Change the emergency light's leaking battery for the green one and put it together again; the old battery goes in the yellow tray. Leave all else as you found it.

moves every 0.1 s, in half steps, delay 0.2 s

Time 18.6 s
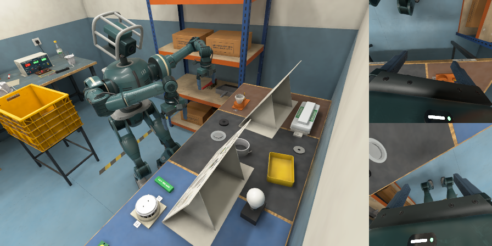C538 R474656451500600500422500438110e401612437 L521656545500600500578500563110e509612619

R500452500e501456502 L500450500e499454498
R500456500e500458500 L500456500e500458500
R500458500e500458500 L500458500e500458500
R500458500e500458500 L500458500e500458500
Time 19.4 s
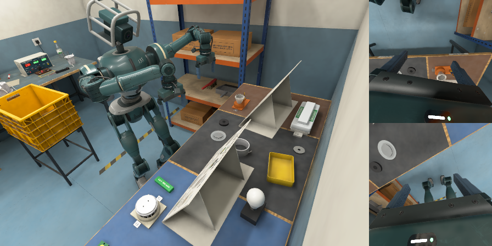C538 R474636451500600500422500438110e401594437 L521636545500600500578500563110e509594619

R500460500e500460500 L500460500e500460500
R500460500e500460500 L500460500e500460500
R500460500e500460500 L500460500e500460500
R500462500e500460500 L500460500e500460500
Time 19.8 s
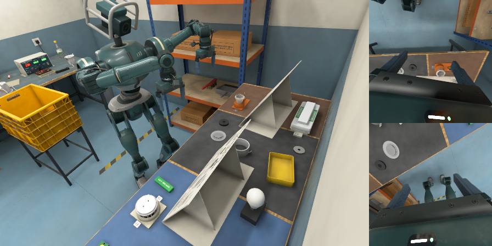C538 R474628451500600500422500438110e401585437 L521628545500600500578500563110e509584619

R500462500e500460500 L500462500e500462500
R500466500e500464500 L500466500e500464500
R500476500e501470497 L500476500e503470501
R500490500
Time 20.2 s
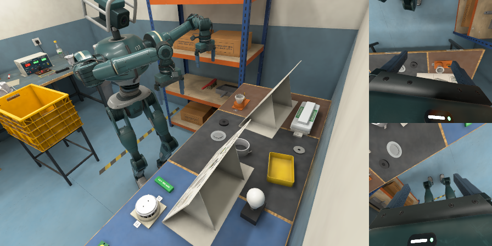C538 R474619451500600500422500438110e401576437 L521619545500600500578500563110e509576619

L500498500
hold
hold
hold
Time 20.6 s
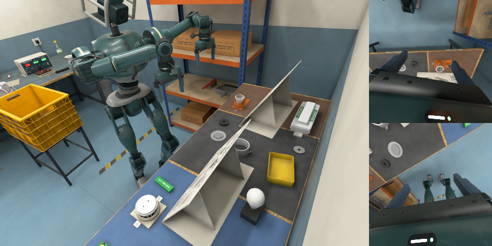C538 R474617451500600500422500438110e401572437 L521617545500600500578500563110e509572619

hold
L502500499
L502500499498496501500
L506500498497490502500
L510500501495486503500
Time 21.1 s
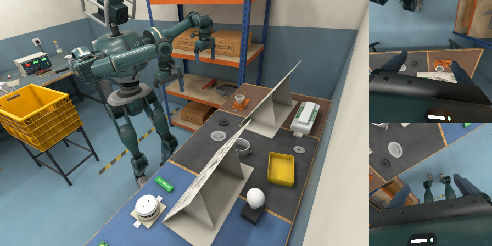C538 R474617451500600500422500438110e401572437 L521617545500600500578500563110e509572619

L514500500496482505500
L516502499494476506500e500514504
L518504498493472507500e502522503
L521504496492468510500e502522506
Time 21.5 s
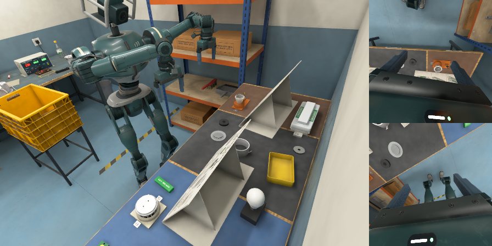C538 R474617451500600500422500438110e401572437 L523617545498600497571504570110e509573620

L526504495491464513500e502520503
L527506494491462513500e506528498
L528508492491460513500e506528498
L528510489493458514500e508526495
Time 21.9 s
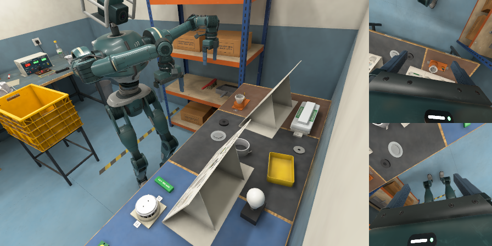C538 R474617451500600500422500438110e401572437 L528618545492599490552513585110e509578620

L530510488492456517500e512526492
L531510485493456519500e512524490
L533510481496456519500e514522484
L534512478499456520500
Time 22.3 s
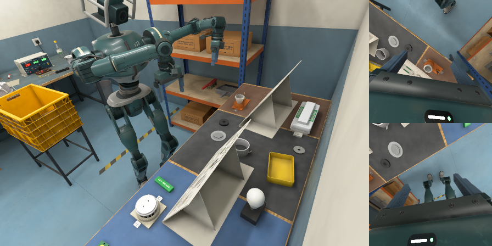C538 R474617451500600500422500438110e401572437 L534620542485597480521523595110e511584619

L534510478500454519500
Re498500501 L534508478500456519500e515512479
Re498500501 L534506476502456518500e515504476
L535502473504456517500e517502475
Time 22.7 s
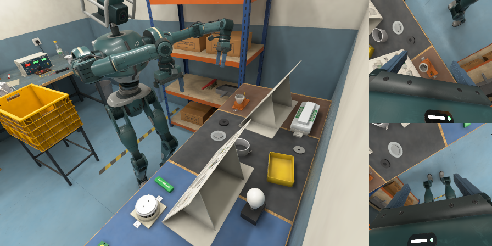C538 R474617451500600500422500438110e401572437 L541622538478594472484525596110e514589615

Re498498501 L536500474505458516500e517498470
L538498478507460515500e517494470
Re501498502 L539492479508460512500e513488472
L536490482507460510500e511484474
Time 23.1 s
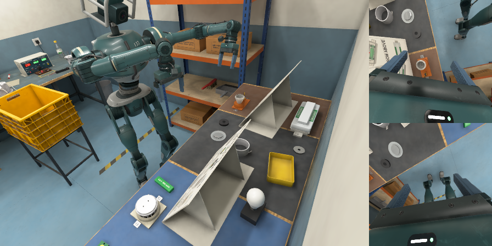C538 R474617451500600500422500438110e401572437 L549623532476591468451517585110e518590609

R500500500e500502500 L536484486507460507500e509480477
Re502504499 L537484491509462506500e506476477
L536480493508464505500e508474478
L536478496508466505500e504478483
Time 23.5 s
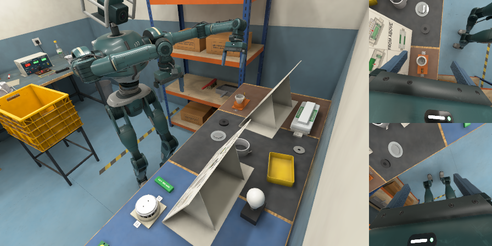C538 R474617451500600500422500438110e401571437 L557621528479592466426508567110e521586603

L533478500505468504500e503478486
L531478504506470501500e501474490
L528478506504474500500e500478493
L525480505503478501500e500482493
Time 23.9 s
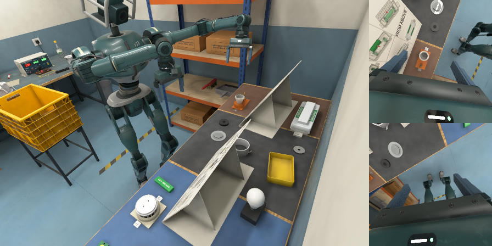C538 R474617451500600500421500438110e401572437 L565616527484593466411501546110e522581599

L522482508503480501500e502484492
L516484506503484501500e500488496
L510488505502490499500e501492497
L508494502502494499500e499494498
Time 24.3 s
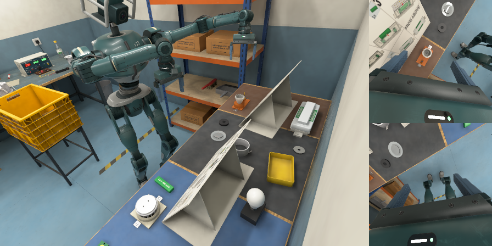C538 R474617451500600500422500438110e401572437 L570611529490594466404500529110e522577597

hold
L500500500
hold
hold
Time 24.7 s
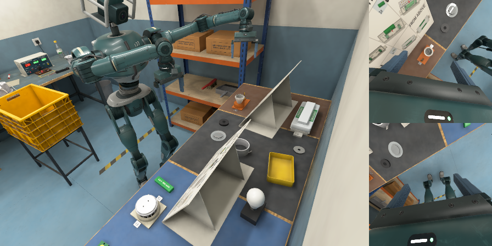C538 R474617451500600500422500438110e401572437 L572609529492594467403500523110e522575597

hold
B500501499
B502504497
B503508495
B505512492
B506516490
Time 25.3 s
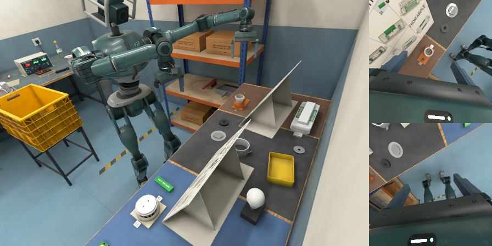C538 R475617451500600500421500438110e402572437 L573609529492594467403500524110e523575597

B508519487
B509522485
B510525483
B511527482
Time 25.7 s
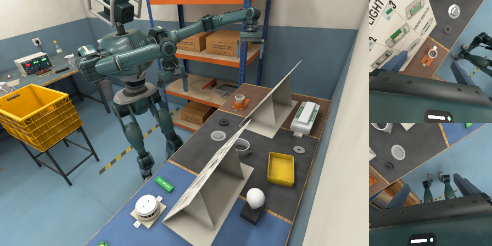C538 R479617450500600500419500441110e405572439 L580609525491594467404500527110e531575595

B512530480
B513532478
B514534476
B515535476
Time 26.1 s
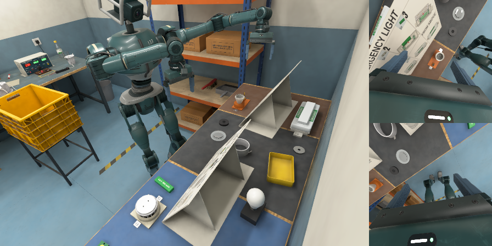C538 R486617449500600500416500446110e411572442 L591609518489594468406500533110e546575591

B515537475
B515538475
B515538474
B516537474
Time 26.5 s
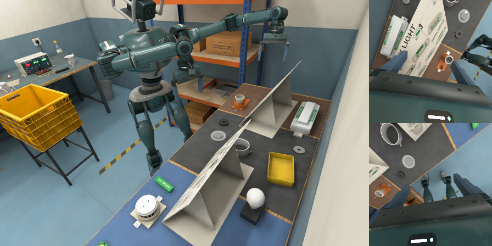C538 R495617447500600500412500453110e420572446 L605609508486594469408500540110e565575584

B516537474
B515537475
B515536476
B514534477
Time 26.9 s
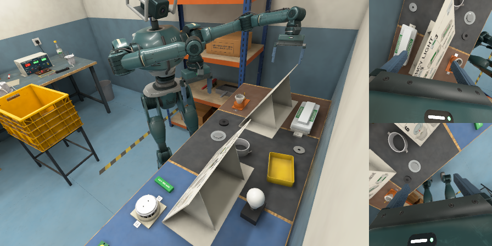C538 R504617444500600500408500460110e429572449 L619609496484594470412500547110e585575575

B513533478
B512531479
B512528481
B511525483
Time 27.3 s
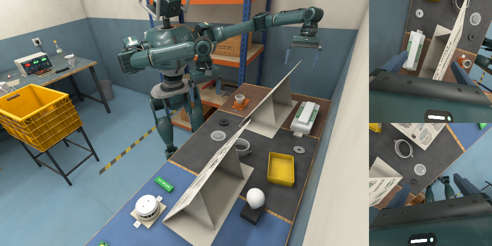C538 R513617442500600500406500466110e438572451 L630609485482594471415500553110e603575566

B509522485
B507519487
B506516489
B505513491
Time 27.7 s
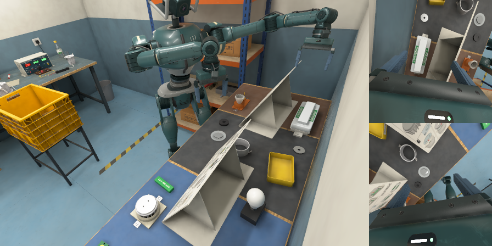C538 R519617439500600500404500471110e445572452 L638610476480594472418500557110e615575558

B503509494
B502505497
hold
hold
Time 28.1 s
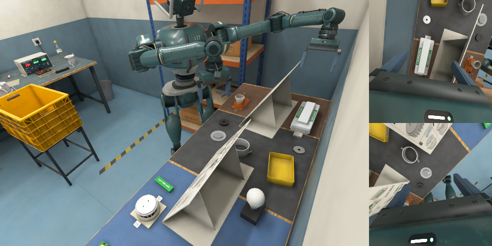C538 R521617438500600500404500473110e448572453 L642610472480594473420500559110e621575554

hold
hold
hold
L513524499500500500465
L524550497
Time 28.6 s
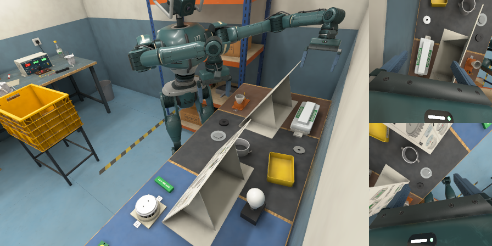C538 R521617438500600500404500473110e448572453 L642609472480594473420500559110e622575554

L523576499
L514596500
L504606501
L502608501
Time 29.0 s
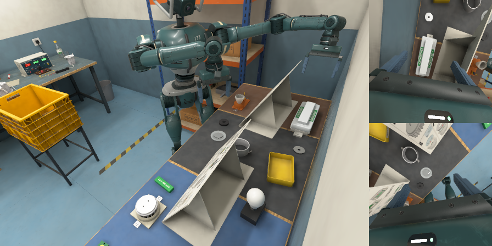C538 R521617438500600500404500473110e448572453 L645619472479594473420500560110e622578553

L502604501e501520498
L500596500e500514493
L500576500
L501554503
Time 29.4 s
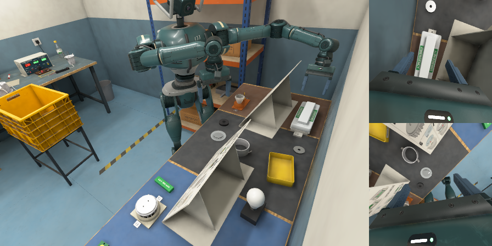C538 R521617438500600500404500473110e448572453 L646643472479594473420500560076e623584554

L501528503
L500508500
hold
hold
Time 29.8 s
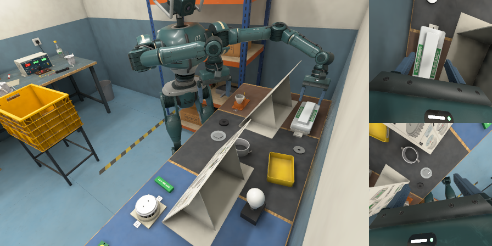C538 R521617438500600500404500473110e448572453 L646655472479594473420500560075e623587552

hold
L502518504500500500487
L507538507
L509554508
L509560508
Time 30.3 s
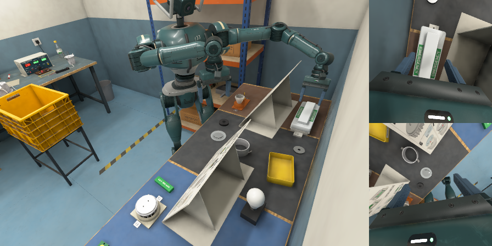C538 R521617438500600500404500473110e448572453 L646657472479594472420500560074e623587552

L505554506
L503542502
L500532500
L500526500
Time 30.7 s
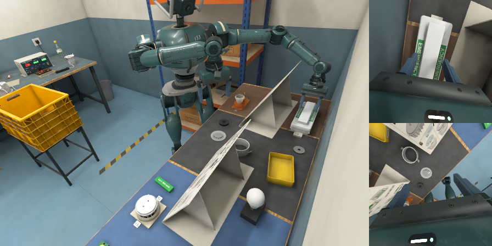C538 R521617438500600500404500473110e448572453 L648669474479594473420500560062e623591549

L500516500
hold
hold
L502500501501500498460
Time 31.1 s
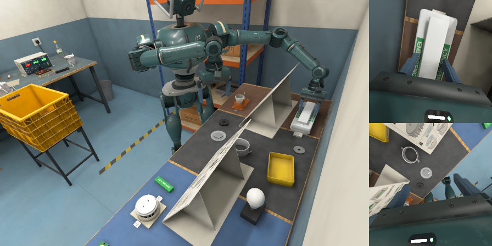C538 R521617438500600500404500473110e448572453 L648675473479594473420500560062e622593547

L502500501500500500460
L500500500500500500460
L499500502500500500460
L500500500500500500460
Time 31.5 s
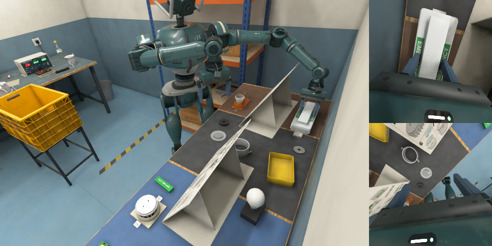C538 R521617438500600500404500473110e448572453 L648675474479594473420500560051e622593547

L500500500500500500490
L500500500500500500490
L500500500500500500490
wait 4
R487500501504508498460 L500484500
R472500502508518496500 L500466500
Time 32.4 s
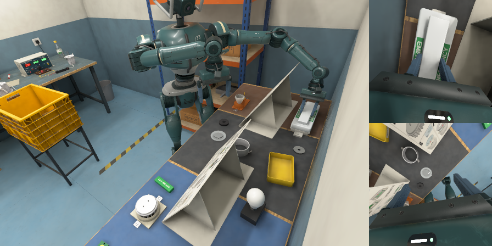C538 R521617438500600500404500473110e448572453 L648675474479594473420500560043e622593547

R456498501509524494500 L499444497
R447498503510530492500 L497426498
R444498503514532490500 L498414499
R446498502514534490500 L501406498e499470519
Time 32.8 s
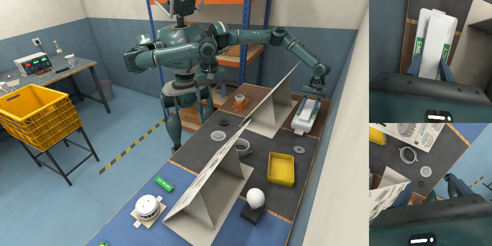C538 R516617438503600504401503484089e442573452 L648669474479594473420500560043e623591549

R446498502513534492500 L499398497e500468514
R443498502513534492500 L498390499e500476514
R443498502514532490500 L498388499e498476511
R446498502514532490500 L499386497e498474499
